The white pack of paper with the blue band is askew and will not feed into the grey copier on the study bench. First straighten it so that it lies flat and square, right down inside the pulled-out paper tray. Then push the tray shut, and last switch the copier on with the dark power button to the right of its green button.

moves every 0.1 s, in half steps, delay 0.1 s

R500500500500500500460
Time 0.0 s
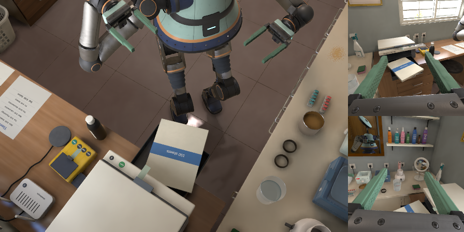C565 R467689400568507427427502432080e405750426 L554731417422508439438496579080e620775502

R503508488503502500460
R507518467504506502460
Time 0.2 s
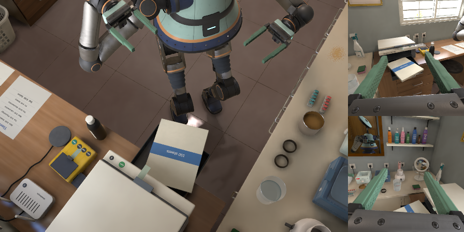C565 R467689400568508427426502432074e405750426 L554731417422508439438496578080e620775502

R511532440508512504460
R516544421511516504460
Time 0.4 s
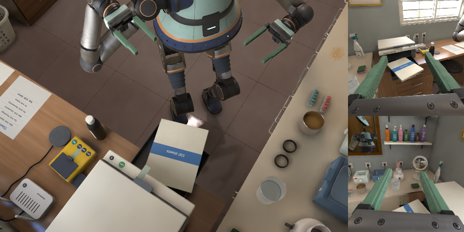C565 R468692395565510425425503434056e405752427 L554731417422508439438496578080e620775502

R522554411514518504460
R526562410514518504460
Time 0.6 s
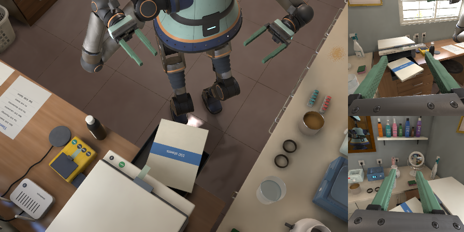C565 R470697386561514422421505439038e405753428 L554731417422508439438496578080e620775502

R531568414514518504467
R535570419514518504500
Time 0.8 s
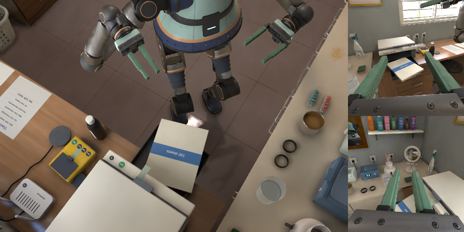C565 R473704376555520419417506445020e405754429 L554731417422508439438496578080e620775502

R537572425514518504500e495482491
R539576430512518503500e508486478
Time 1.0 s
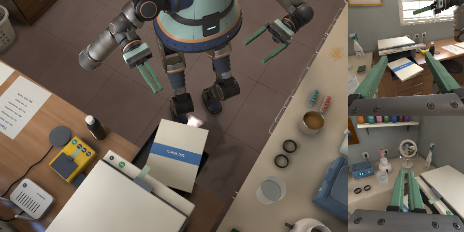C565 R477712368550525417413507451002e403752430 L554731417422508439438496578080e620775502

R540584435512520503500e525500467
R541586442514520504500e543518458
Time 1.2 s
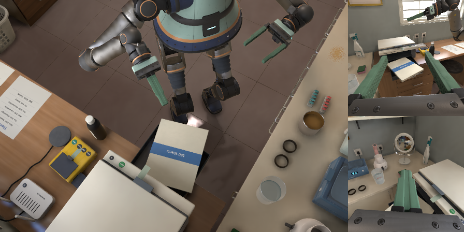C565 R482721361544530415410508457000e404751427 L554731417422508438438496578080e620775502

R544588450514518504500
R546594456514518504500
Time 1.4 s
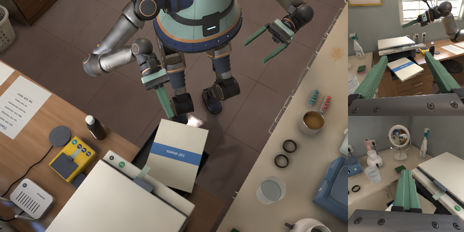C565 R486730355537535414407509464000e409752423 L554731417422508438438496578080e620775502

R543596464515518506500
R542596469515520506500
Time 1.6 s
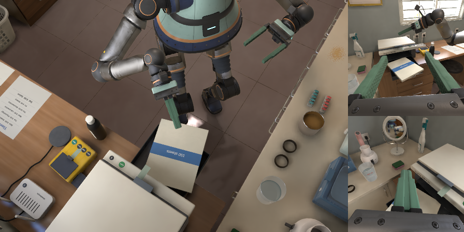C565 R492740350530540413405509471000e416757419 L554731417422508438438496578080e620775502

R540592476515520506500e546508474
R535584483514518504500e511456463
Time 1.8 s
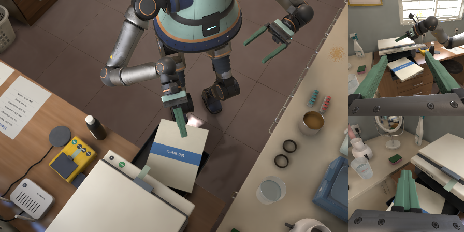C565 R496751347523545414403508478000e423762417 L554731417422508439438496578080e620775502

R527582486514520504500e505436455
R527592489518522506500e528448455
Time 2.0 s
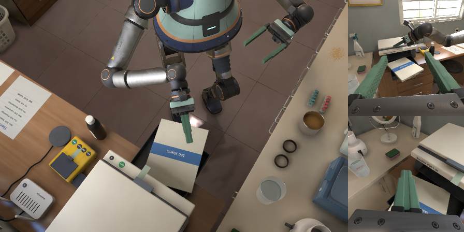C565 R500759345516550415401507486000e425758413 L554731417422508438438496578080e620775502

R529600492521524507500e551474462
R529604498522526505500e566498471
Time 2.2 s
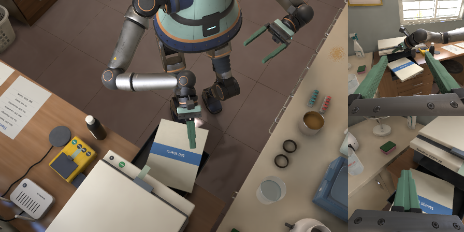C565 R503769344507555417400505495000e428752408 L554731417422508438438496578080e620775502

R527600502521524507500e567508478
R522578503517518505500e555502482
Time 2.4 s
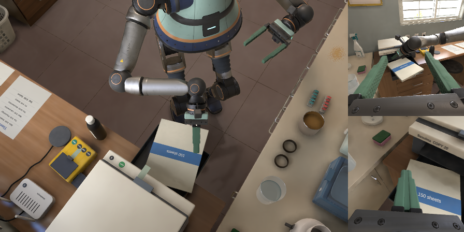C565 R506781344498562421400503505000e435751404 L554731417422508439438496578080e620775502

R514550502511514504500e536494487
R507524502e519494492
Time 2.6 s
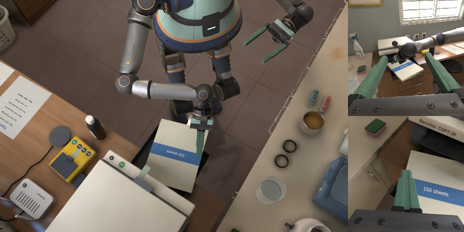C565 R508788344491566425401501512000e442752402 L554731417422508439438496578080e620775502

R501508502503502500500
R501500502
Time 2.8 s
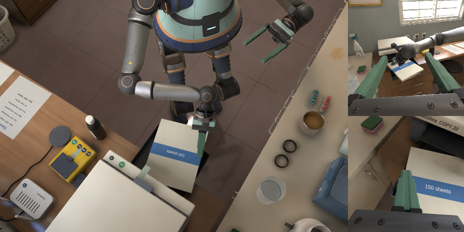C565 R508790344489566426401499514000e444751401 L554731417422508439438496578080e620775502

hold
hold
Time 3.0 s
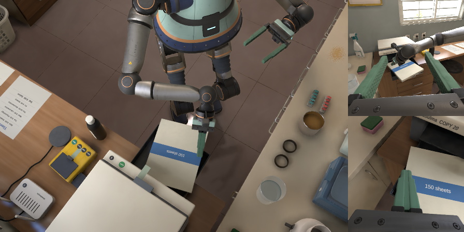C565 R508790344489567426401500514000e444751401 L554731417422508439438496579080e620775502

hold
R501506479e502490496
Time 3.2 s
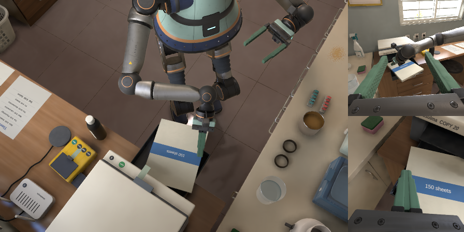C565 R508790344489567426401500514000e444751401 L554731417422508439438496579080e620775502

R502514455e510478490
R504520431e519468485
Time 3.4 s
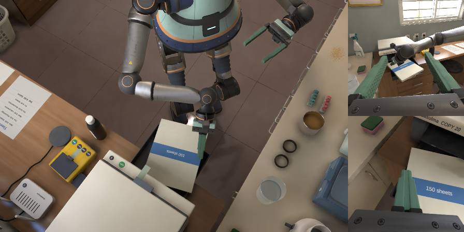C565 R509791341490567426401500514000e445750401 L554731417422508439438496578080e620775502

R505526417e528478488
R503528408499500498500e539494492
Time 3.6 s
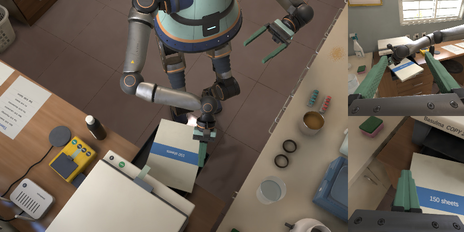C565 R509794333489567426401499514000e447747399 L554731417422508439438496578080e620775502

R502534416e541492493
R496540437e535494495
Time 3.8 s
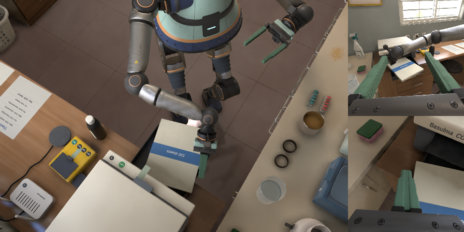C565 R510797323489567426401500514000e451746398 L554731417422508439438496578080e620775502

R492542461e523504500
R486540486
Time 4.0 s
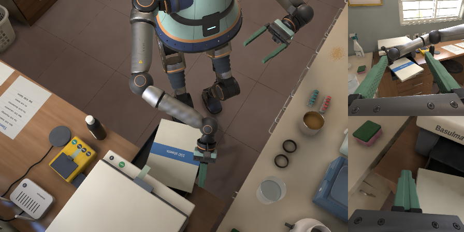C565 R509801317489567426401499514000e456745398 L554731417422508439438496578080e620775502

R483530501
R477516510
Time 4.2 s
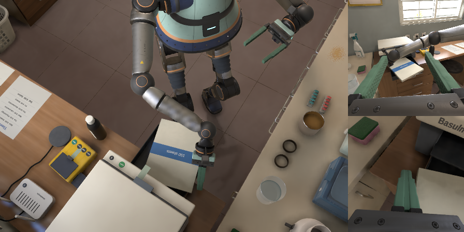C565 R507805316489567426401500514000e457746398 L554731417422508439438496578080e620775502

R476504514
R474500516
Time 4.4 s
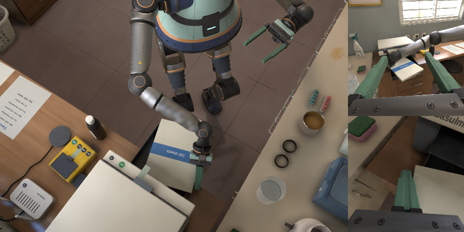C565 R505807317490567426401500514000e454747398 L554731417421508439438496579080e620775502

R474500516
R477500516
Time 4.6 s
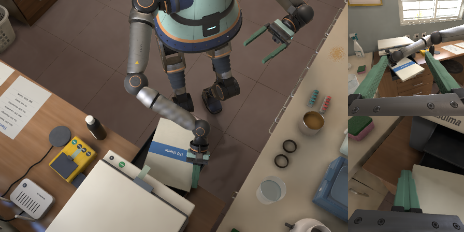C565 R503807319490567426401500513000e451747399 L554731417421508439438496579080e620775502

R475498517
R473486521
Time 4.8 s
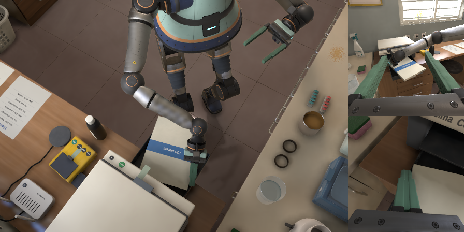C565 R500807320490567426401500513000e447747399 L554731417421508439438496579080e620775502

R472472530
R466462545
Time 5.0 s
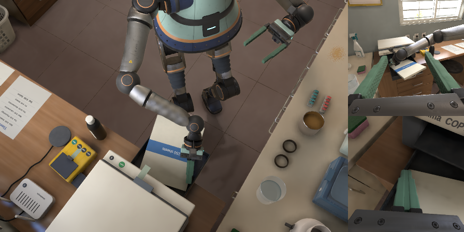C565 R497805323490567426401500514000e443747400 L554731417421508439438496579080e620775502

R456462560500502500500
R447470575503510500500
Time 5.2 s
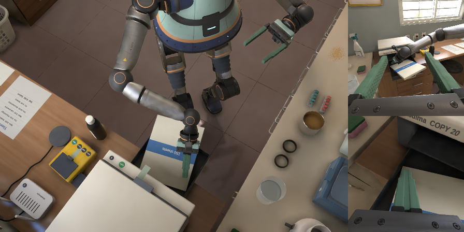C565 R493801329490567426401500514000e437745401 L554731417421508439438496579080e620775502

R443482583506520498500
R444492588506524498500e457492519
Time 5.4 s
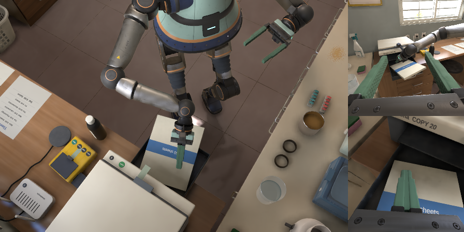C565 R487798337487568428402500518000e430743403 L554731417421508439438496579080e620775502

R444500590504524499500e462494520
R444502590506524501500e463498521
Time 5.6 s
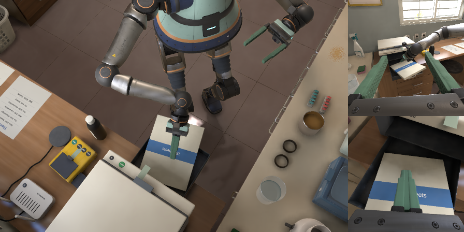C565 R481797346481569430404501527000e425742406 L554731417421508439438496579080e620775502

R444500590507524499500e465498523
R444500590506522498500e463494524
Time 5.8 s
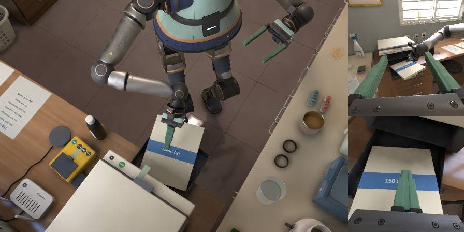C565 R475797356476570433406501535000e421742408 L554731417421508439438496579080e620775502

R444500590506522498500
R447502588507522499500
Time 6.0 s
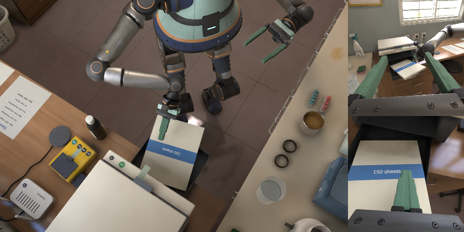C565 R468796366472572437409501542000e416741411 L554731417421508439438496579080e620775502

R456500576506520501500
R465500556503516500500
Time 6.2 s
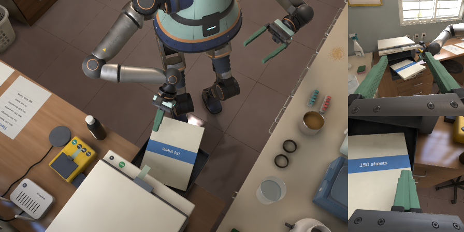C565 R463796375467573441413501549000e413741414 L554731417421508439438496579080e620775502

R477502536503510500500
R491502517
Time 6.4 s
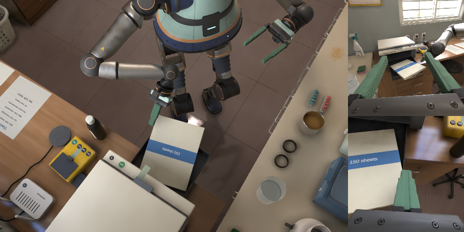C565 R459796380464574443415500553000e410741416 L554731417421508439438496579080e620775502

hold
R500500500
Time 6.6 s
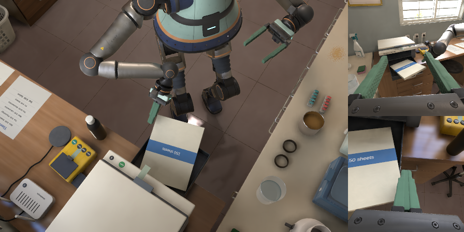C565 R459796382464574444416500554000e410741416 L554731417421508439438496579080e620775502

hold
R497504500 L499502498
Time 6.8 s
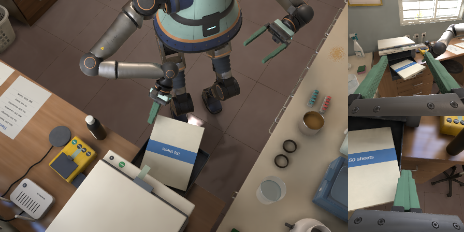C565 R459796382464574444416500554000e410741416 L554731417421508439438496579080e620775502

R482516496 L491516492503498498500
R469532496 L481532482506496495500
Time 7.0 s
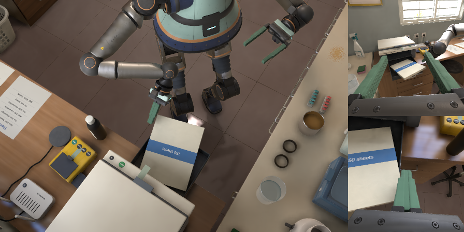C565 R458797382464574444416500554000e410741416 L553732416422508438438496578080e620775502

R476546496 L468554469510492490500
R493552495 L460574460513490487500
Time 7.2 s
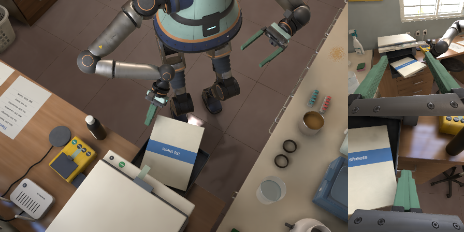C565 R455801381464574444416500554000e407740419 L551736414423512437436496577080e619775501

R515536493 L454582455514490486500
R533516494500498500500 L451586455515490483500e459526461
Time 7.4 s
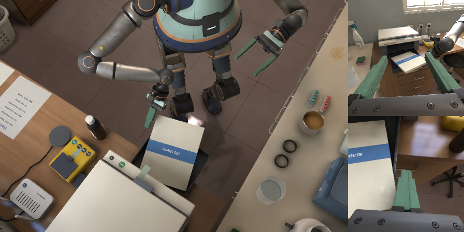C565 R455807381463574444416499554000e407742419 L546745409426519435433495574080e618776499

R543504496500496500500 L453588453515488483500e452528462
R547500501499494498500 L454588455516488485500e449526464
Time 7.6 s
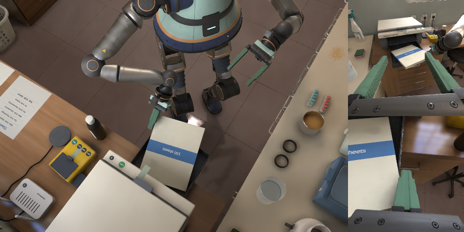C565 R459808380464574444415499553000e410745417 L540754404430527434430495572080e613779494

R547500504500492500500 L454586455516488485500e446524464
R548502505500492500500e536508474 L454586455515488483500e443522464
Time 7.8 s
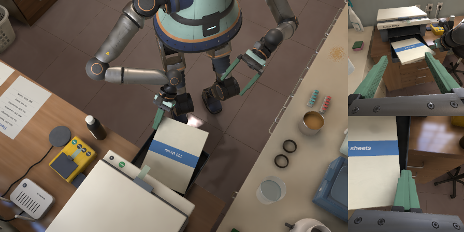C565 R464807380465574442414500551000e414747415 L535764399435535433427495568080e608782491

R547504504500492500500e538498470 L453588453515488483500
R538500500502494499500e533492474 L454586455516488485500
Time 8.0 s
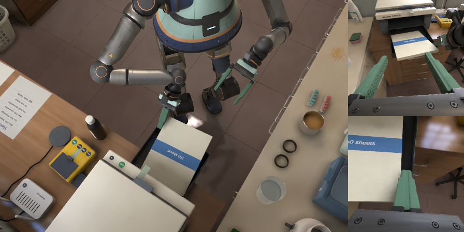C565 R469808381467574441413500549000e418748412 L530773395440542432424496565080e602784487

R515498493502496499500e512480483 L451586455516488485500
R491496482 L454586455514488486500
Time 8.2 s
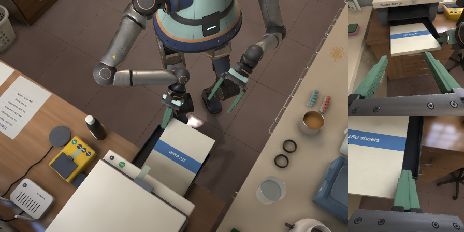C565 R472808381469574441412500547000e421747409 L524782390446550432421497561080e595786483

R480504478 L458580460513490487500
R484516482 L463568466513492487500
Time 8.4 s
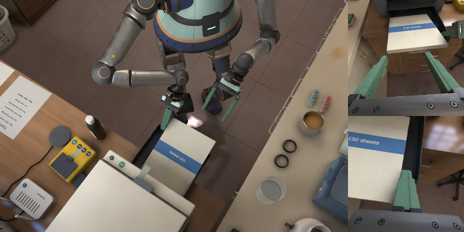C565 R471807378469574441411500547000e421745409 L519792385451556433418498558080e588787479

R490524487 L473550476510494490500
R493524491 L483530485505496493500
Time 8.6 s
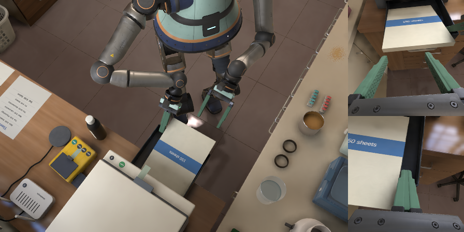C565 R469810377469574441412500547000e420744410 L515799381456561435417499556080e582787475

R496514495 L492514493
L499504498500498500500
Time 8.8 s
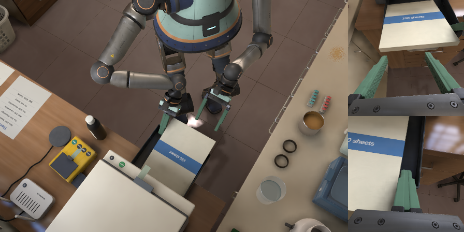C565 R469812376469574441412500547000e419745410 L514801380458563435416500555080e579787474

hold
hold
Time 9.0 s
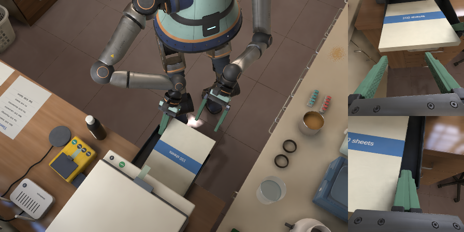C565 R469812376469574441411500547000e419745410 L514802380458563435416500554080e579787474

L500498500
Le528486483
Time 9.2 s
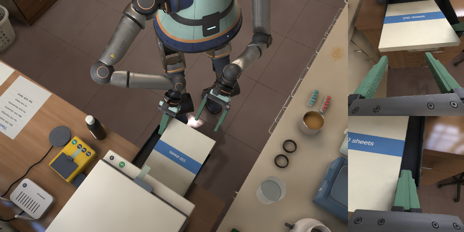C565 R469812376469574441411500547000e419745410 L514802380458563435416500554080e579787474

L499498498e554470468
Le560460463
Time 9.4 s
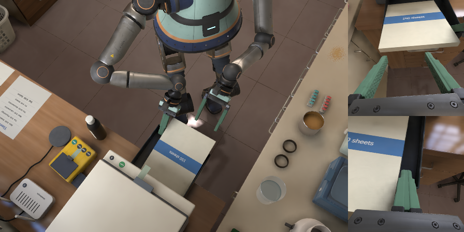C565 R469812376469574441411500546000e419745410 L514801380458563434416500554080e581786473

R500500500 L500500500e555456464
Le550452463
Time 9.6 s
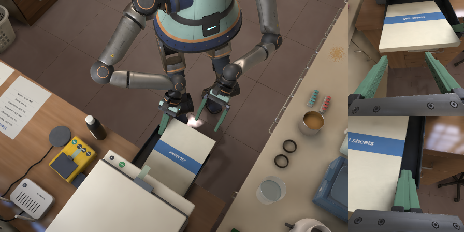C565 R469812376469574441411500546000e419745410 L514801380458563434416500554080e587782469

Le544448462
Le540444460
